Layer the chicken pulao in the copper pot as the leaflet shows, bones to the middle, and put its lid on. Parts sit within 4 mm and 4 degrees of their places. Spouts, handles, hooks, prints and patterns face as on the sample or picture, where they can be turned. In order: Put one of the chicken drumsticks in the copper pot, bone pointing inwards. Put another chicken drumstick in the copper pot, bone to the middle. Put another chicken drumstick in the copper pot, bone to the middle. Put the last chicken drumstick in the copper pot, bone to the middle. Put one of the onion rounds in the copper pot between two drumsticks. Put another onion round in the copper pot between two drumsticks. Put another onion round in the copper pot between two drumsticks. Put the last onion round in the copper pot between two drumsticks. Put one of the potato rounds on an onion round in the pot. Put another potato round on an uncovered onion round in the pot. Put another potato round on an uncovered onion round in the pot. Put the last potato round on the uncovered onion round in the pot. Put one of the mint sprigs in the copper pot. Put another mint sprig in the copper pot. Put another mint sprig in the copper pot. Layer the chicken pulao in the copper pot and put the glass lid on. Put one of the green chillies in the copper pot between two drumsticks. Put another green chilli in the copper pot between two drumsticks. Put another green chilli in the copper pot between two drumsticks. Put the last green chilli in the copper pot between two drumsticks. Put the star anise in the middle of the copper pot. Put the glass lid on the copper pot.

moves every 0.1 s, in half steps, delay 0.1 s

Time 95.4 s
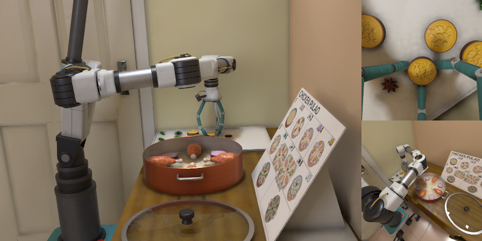C515 R527638694500600500475500597050t500468700i528518700m474515700e499558610

Rt500499500m505497500
Rm505497500
Rm505497500
Rt500503499i496498499m503498499
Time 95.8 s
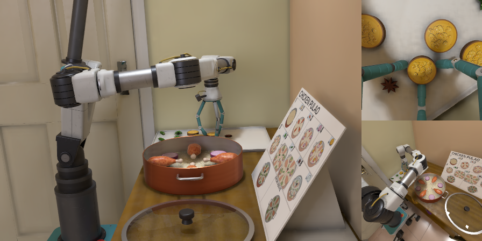C515 R527638694500600500475500597048t500466700i530517700m479512700e499558610

Rt500507499i491496498m506496498
R498494501
R497482502m507496498
R496464497t500505499i493495499
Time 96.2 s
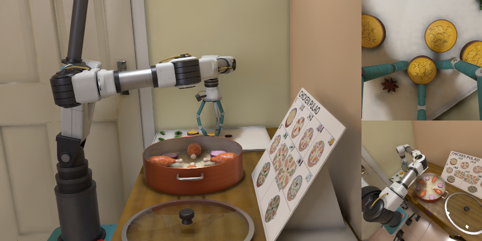C515 R527637694500600500475500597046t500468700i528517700m480512700e499558610

R497444490500498500500
R498432471500496500500
R497428445498490501500
R495434418498482501500
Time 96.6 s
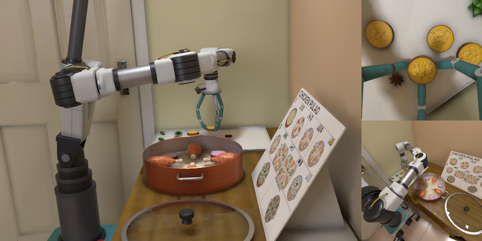C515 R527627690500600500473500596046t500468700i528516700m480512700e499552605

R493440396500470500500
R492450383500462500500e483476388
R491456377498454501500e477480385
R492464374498450501500
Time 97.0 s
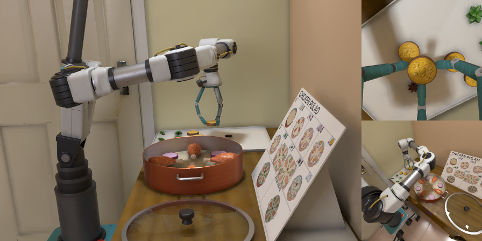C515 R526618670501600500454500589046t500468700i528516700m480512700e496547586

R492470374498448501500
R493474371498448501500
R493478371498448501500
R493480371498448501500
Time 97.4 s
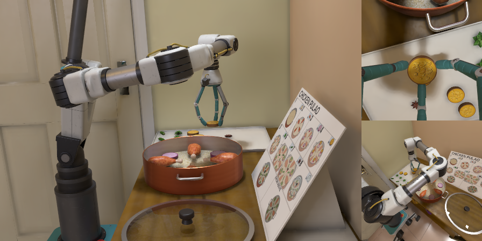C515 R525614648501600500429500570046t500468700i528516700m480512700e490547566

R493482371498448501500
R492486370498448501500
R492488370498448501500
R492490370498448501500e434514411
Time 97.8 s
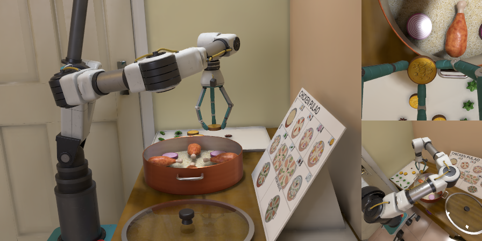C515 R524611625500600500411500545046t500468700i528516700m480512700e480549548

R493492371498446501500e430510415
R493494371498446501500
R492496370498448501500
R492498370500450500500
